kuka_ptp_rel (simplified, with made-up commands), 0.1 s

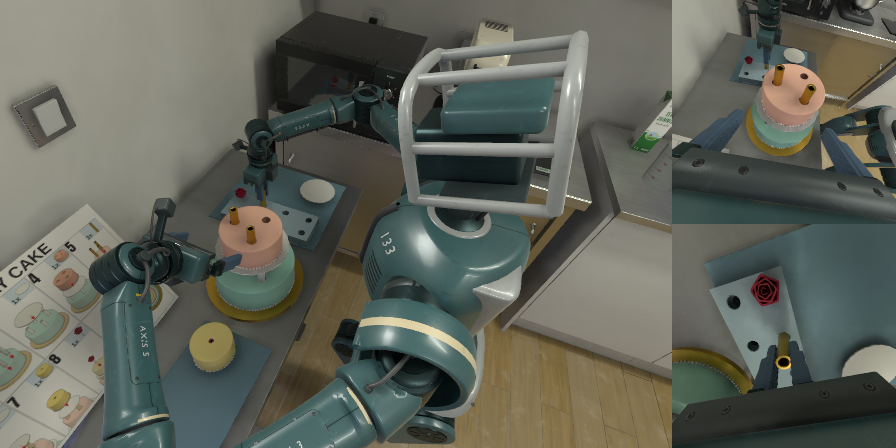R joints 92 45 -102 88 -89 80 46, 514 -254 901, 0 -2 -100, -6 -100 1, 16. L joints 87 55 -77 104 -53 65 131, 443 100 1080, -4 -77 -64, -100 6 -1, 110. Torso joints 385. Base. Camera 125 456 1642, 15 -67 -73, -94 -32 10

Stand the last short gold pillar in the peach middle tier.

R: PTP_REL {A1 1.00, A2 0.20, A3 0.48, A4 0.34, A5 0.59, A6 1.20, A7 0.03}
R: GRIP(0.0)
L: PTP_REL {A1 0.01, A2 0.04, A3 0.01, A4 0.06, A5 -0.01, A6 -0.02, A7 0.02}
